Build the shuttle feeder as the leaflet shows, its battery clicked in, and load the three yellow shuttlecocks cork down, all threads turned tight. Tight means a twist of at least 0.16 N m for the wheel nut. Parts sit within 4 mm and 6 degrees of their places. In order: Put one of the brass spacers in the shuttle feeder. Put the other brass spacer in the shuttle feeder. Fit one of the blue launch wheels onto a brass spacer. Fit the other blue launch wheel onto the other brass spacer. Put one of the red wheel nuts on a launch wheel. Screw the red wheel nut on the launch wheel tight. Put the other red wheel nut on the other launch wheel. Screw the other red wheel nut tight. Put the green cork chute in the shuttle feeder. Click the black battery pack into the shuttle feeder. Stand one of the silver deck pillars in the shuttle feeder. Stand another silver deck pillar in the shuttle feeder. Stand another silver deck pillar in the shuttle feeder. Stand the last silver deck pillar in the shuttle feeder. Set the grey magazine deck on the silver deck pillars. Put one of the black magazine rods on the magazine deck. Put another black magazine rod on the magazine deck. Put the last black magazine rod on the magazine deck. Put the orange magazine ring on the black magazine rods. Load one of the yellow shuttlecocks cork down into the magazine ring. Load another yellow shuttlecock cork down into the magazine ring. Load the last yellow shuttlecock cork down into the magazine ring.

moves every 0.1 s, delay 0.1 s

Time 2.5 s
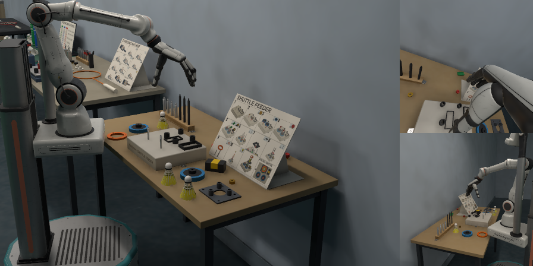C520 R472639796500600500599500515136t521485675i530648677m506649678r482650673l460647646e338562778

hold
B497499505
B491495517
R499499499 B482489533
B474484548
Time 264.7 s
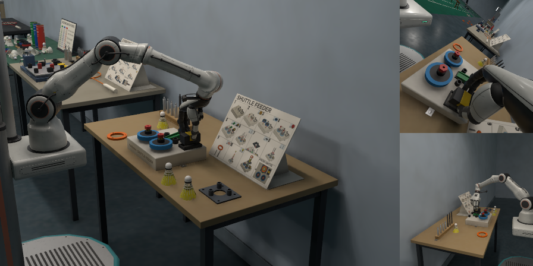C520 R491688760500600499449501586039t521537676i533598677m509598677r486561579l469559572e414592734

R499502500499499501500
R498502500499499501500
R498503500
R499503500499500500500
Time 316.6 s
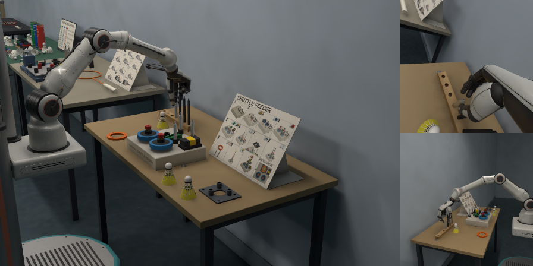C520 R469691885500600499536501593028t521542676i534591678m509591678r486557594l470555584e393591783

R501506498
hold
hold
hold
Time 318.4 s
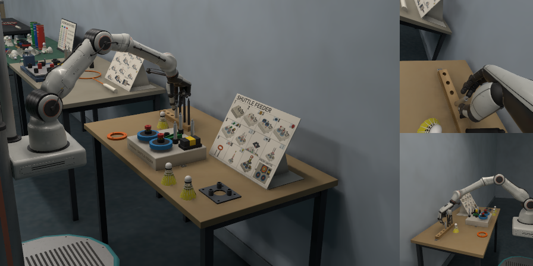C520 R469693885500600500536500593028t521542676i534591678m509591678r486557594l470555584e394592783

Ri499493500m500494500
Rt500504500i499493499m500494499
Rt500504500i500493499m500494499
Rt500504500i500494500m500495500
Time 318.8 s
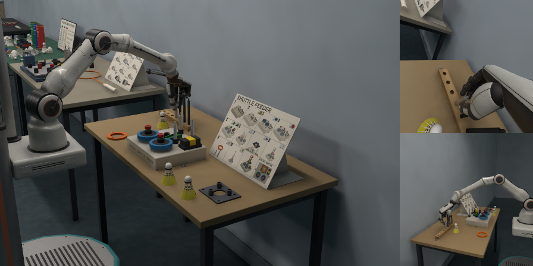C520 R469694884500600500536500593012t521548677i533581678m509582678r486557594l470555584e394592783

Rt500504500i500495500m500496500
Rt500501500i499500500m499500500
Rt500505499i499499499m499499499r500500498l500500499
Rt501509497i499497498m500497498r500500496l500501497
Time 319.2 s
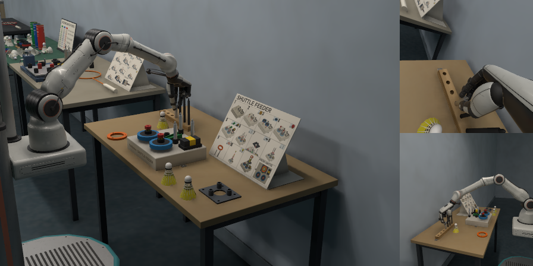C520 R469694884500600500536500593008t521549677i534577679m509580678r486557594l470555584e394592783

Rt501510497i499495498m500496498r500500496l501501496
R499496498r500500496l501501496
R499491498t501509497i499494498m500495498r500500496l501501496
R500484499r500500496
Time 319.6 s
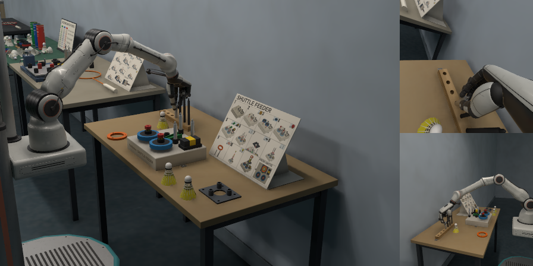C520 R469694884500600500536500593006t521552676i533578678m509580678r486557590l470556580e394592783

R500479499r500501496l500501497
R499473497r500501496l500501497
R498467495
R497461489m499495498r499501496l500501497
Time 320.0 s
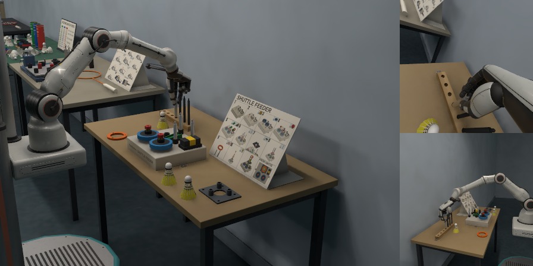C520 R469686884500600500536500593006t521552676i534577678m509580677r486557585l470558576e392589782

R495458482
R491461471
R488467462500500501500r500502498l500501499
R485475454
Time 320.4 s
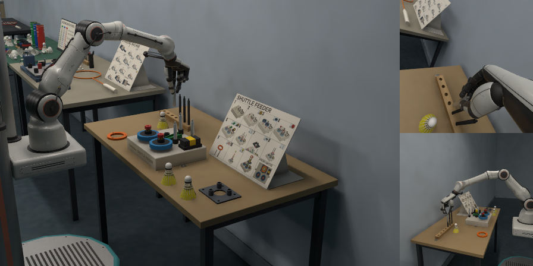C520 R467669877501600501537499593005t521552676i534577678m509579677r486558581l469559573e387580774

R484484450500500501500
R483491447r499502499
R484496445
R486499445499500501500
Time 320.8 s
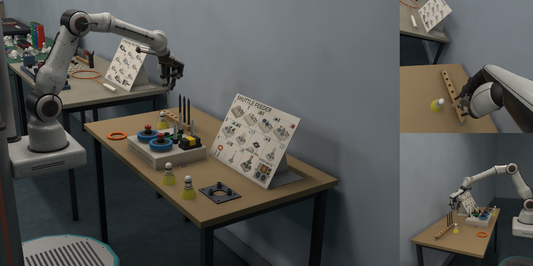C520 R460661853501600502537497593005t521552676i534577678m509579677r486561580l469560572e373566756

R487500444
R490500444
R493500444499499501500
R498501444
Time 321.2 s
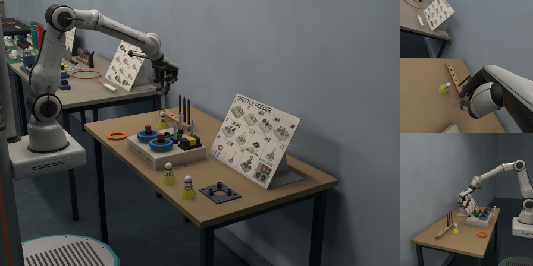C520 R456661833501600503537497593005t521552676i534577678m509579677r485561579l469560572e365562747

R502501444
R507501445499500501500
R511503446
R514509449
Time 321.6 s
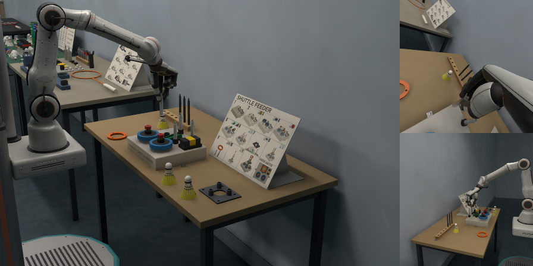C520 R457661806502600504537496593005t521552676i534577678m509579677r485561579l469560572e358560739

R515514455
R512520466499500501500
R507523478
R503521489t500508498m500495498
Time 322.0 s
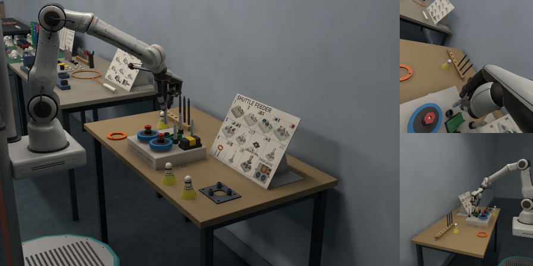C520 R463668789501600504537496593005t521552676i534577678m509579677r485561579l469560572e364561738

R501513496
hold
R499501499
hold
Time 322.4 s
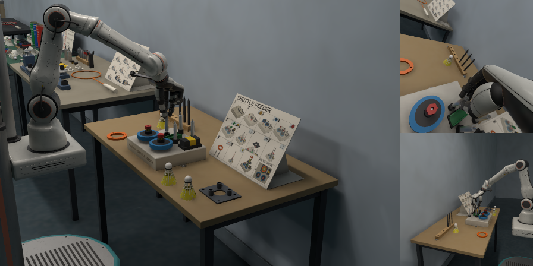C520 R464673788500600503537497593005t521551676i533577678m509579677r485561579l469560572e366561738

hold
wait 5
R499500500
hold
hold
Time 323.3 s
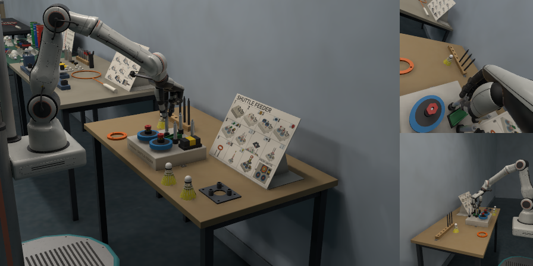C520 R464673788501600503537497593005t521551676i533577678m509579677r485561579l469560572e366561738

hold
R500500500
R500501500
R500502499
R500503499
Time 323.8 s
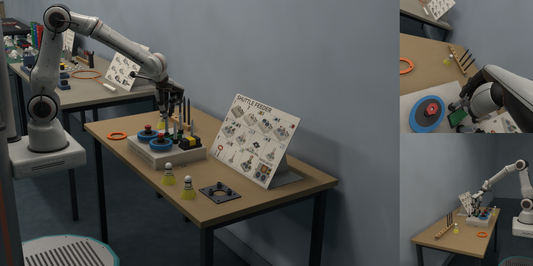C520 R464674788501600503537497593005t521551676i533577678m509579677r485561579l469560572e366562738

R500505499
R499506499
R499504499
R500502500
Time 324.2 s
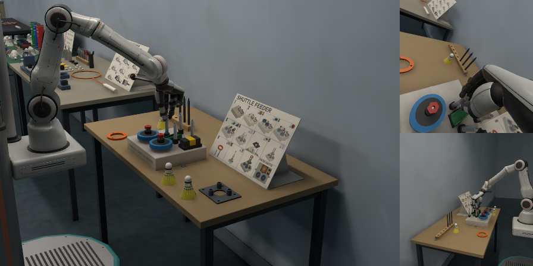C520 R464676787500600503537497593005t521551676i533577678m509579678r485561579l469560572e367562738

hold
hold
hold
R499502500
R498505500499500499500
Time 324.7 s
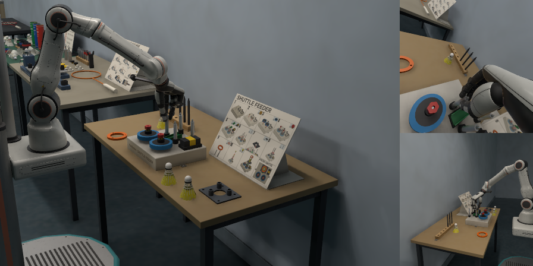C520 R464677788501600503537497593005t521551676i533577678m509579678r485561579l469560572e368562739

R498508501
R498509501499500499500
R498507500499500499500
R499503500
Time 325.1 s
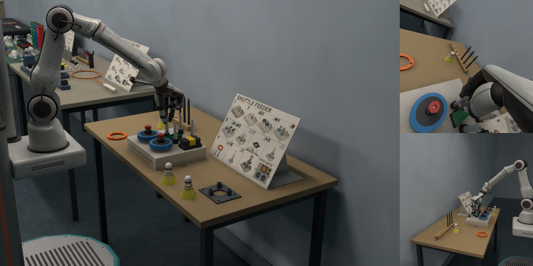C520 R464680788502600502537498593005t521551676i533577678m509579678r485561579l469560572e369562739

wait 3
Rt500504499i500498500m500497499
R499499500t501500500i500499500m500499500
Rt500499500i500501500m500501500
Rt500498500i500502500m500502500
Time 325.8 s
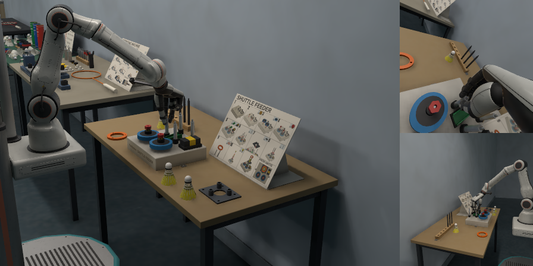C520 R464680788502600501537498593007t521550677i534577678m509580678r485561579l469560572e368562739

Rt500498500i500503500m500503500
Rt500497500i500503500m500503500
Rt500493500i500511500m500509500r500498505l501497503
Rt500495500l500498504
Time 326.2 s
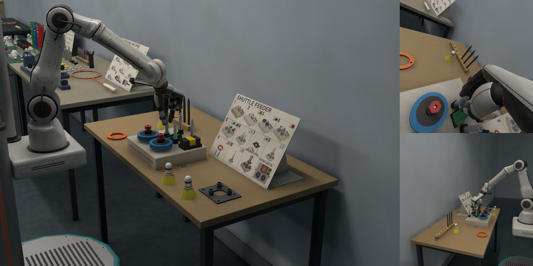C520 R464680788502600501537498593013t521547677i534580678m509583678r485561580l469560572e369562739

Rr500498510l501497508
Rr500498507l501499505
R500495499r500500505
R499489499t500499500i500501500m500501500r500500503l501500502
